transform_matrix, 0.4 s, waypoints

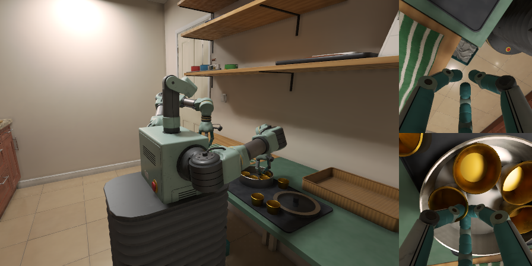R 584 58 50, 0 0 -100, -70 72 0, 1, tips 0 -9 147, 6 4 145, -7 4 146. L 364 295 180, 0 0 -100, -49 -87 0, 12, tips 0 14 147, 12 -7 147, -12 -7 147. Base. Camera -269 -699 546, 49 84 -24, 86 -51 1
right matrix: -0.717 -0.698 0.000 0.584 -0.698 0.717 -0.001 0.058 0.001 0.000 -1.000 0.050; gripper: 0.001; thumb: 0.000 -0.009 0.147; index: 0.006 0.004 0.145; middle: -0.007 0.004 0.146
left matrix: 0.872 -0.489 -0.001 0.364 -0.489 -0.872 -0.003 0.295 0.001 0.003 -1.000 0.180; gripper: 0.012; thumb: 0.000 0.014 0.147; index: 0.012 -0.007 0.147; middle: -0.012 -0.007 0.147
base: 0.000 0.000 0.000

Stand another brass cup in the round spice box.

right matrix: -0.710 -0.705 0.000 0.586 -0.705 0.710 0.000 0.057 0.000 0.000 -1.000 0.046; gripper: 0.000; thumb: -0.001 0.000 0.141; index: 0.006 -0.002 0.144; middle: -0.001 -0.003 0.141
left matrix: 0.869 -0.494 -0.001 0.364 -0.494 -0.869 -0.003 0.294 0.001 0.003 -1.000 0.180; index: 0.012 -0.007 0.146
